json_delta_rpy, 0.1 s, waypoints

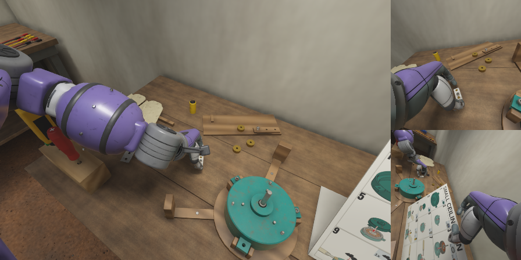R 463 -332 322, 0 0 -100, 61 79 0, 16, tips 17 25 106, 17 69 108, 6 44 74, -10 40 66. L 437 199 33, 15 -28 -95, -88 -47 0, 27, tips 15 -18 124, 15 -76 125, 6 -44 74, -10 -40 66. Base. Head 32 47. Camera 161 43 491, 58 36 -73, 53 -85 0

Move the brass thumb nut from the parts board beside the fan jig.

{"right": {"position": {"x": 0.2, "y": 0.0, "z": 0.0}, "rotation": {"roll": 0.3, "pitch": -0.4, "yaw": -0.1}, "grip": 0.17, "thumb": {"thumb_x": 0.8, "thumb_y": -1.0, "thumb_z": 0.7}, "index": {"index_x": -0.3, "index_y": 0.8, "index_z": 0.5}, "middle": {"middle_x": 0.0, "middle_y": 0.2, "middle_z": -1.4}, "ring": {"ring_x": 0.0, "ring_y": 0.0, "ring_z": 0.1}}, "left": {"position": {"x": 0.0, "y": 0.0, "z": 3.9}, "rotation": {"roll": 0.0, "pitch": 0.0, "yaw": 0.1}, "thumb": {"thumb_x": 0.2, "thumb_y": 0.0, "thumb_z": 0.0}, "index": {"index_x": 0.1, "index_y": 0.7, "index_z": 0.0}, "middle": {"middle_x": 0.0, "middle_y": 0.0, "middle_z": 0.1}, "ring": {"ring_x": 0.0, "ring_y": 0.0, "ring_z": 0.2}}, "head": {"pan": -0.2, "tilt": 0.0}}
